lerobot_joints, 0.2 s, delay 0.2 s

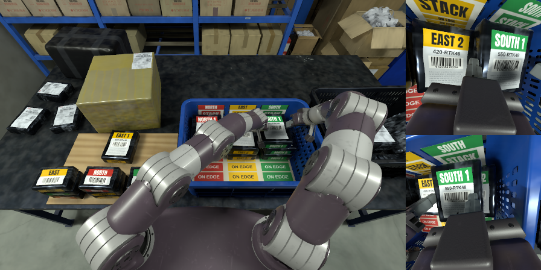R joints 33 39 38 60 43 35 -71, 554 -404 208, 42 19 -89, 11 -98 -16, 0. L joints -44 71 15 38 -15 28 52, 557 -257 167, 43 -25 -86, -12 -97 22, 0. Torso joints 813. Base. Head 0 55. Camera 16 -3 898, 57 0 -82, 0 -100 0
{"right_j1.pos": 32.8, "right_j2.pos": 38.9, "right_j3.pos": 37.8, "right_j4.pos": 60.3, "right_j5.pos": 42.9, "right_j6.pos": 34.8, "right_j7.pos": -70.9, "right_grip.pos": 0, "left_j1.pos": -44.2, "left_j2.pos": 71.5, "left_j3.pos": 14.6, "left_j4.pos": 37.6, "left_j5.pos": -15.2, "left_j6.pos": 27.6, "left_j7.pos": 52.2, "left_grip.pos": 0, "t1.pos": 813.0, "forward.pos": 0.0, "left.pos": 0.0, "turn_left.pos": 0.0, "pan.pos": 0.1, "tilt.pos": 55.2}

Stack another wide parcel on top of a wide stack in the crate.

{"right_j1.pos": 32.7, "right_j2.pos": 37.4, "right_j3.pos": 37.0, "right_j4.pos": 61.2, "right_j5.pos": 41.6, "right_j6.pos": 35.8, "right_j7.pos": -69.3, "right_grip.pos": 0, "left_j1.pos": -45.7, "left_j2.pos": 80.4, "left_j3.pos": 7.8, "left_j4.pos": 29.9, "left_j5.pos": -9.0, "left_j6.pos": 29.5, "left_j7.pos": 47.8, "left_grip.pos": 0, "t1.pos": 813.0, "forward.pos": 0.0, "left.pos": 0.0, "turn_left.pos": 0.0, "pan.pos": 0.1, "tilt.pos": 55.2}
